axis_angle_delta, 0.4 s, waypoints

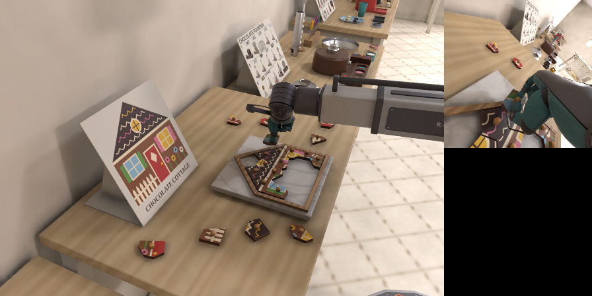R 654 173 67, 2 2 -100, 54 -84 0, 0, tips 17 36 104, 19 58 103, 7 33 70, -8 29 64, -17 30 57. Base. Camera 29 1027 721, 59 -59 -55, -69 -72 4

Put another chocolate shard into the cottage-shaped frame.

position: -10.1 6.8 0.0; rotation: 0.00 0.04 -1.00 18.7; gripper: 0.0; thumb: 0.0 0.5 -0.3; index: 0.1 -0.6 -0.4; middle: 0.0 0.0 0.0; ring: 0.0 0.0 -0.1; little: 0.1 0.0 0.1
base: 0.0 0.0 0.0
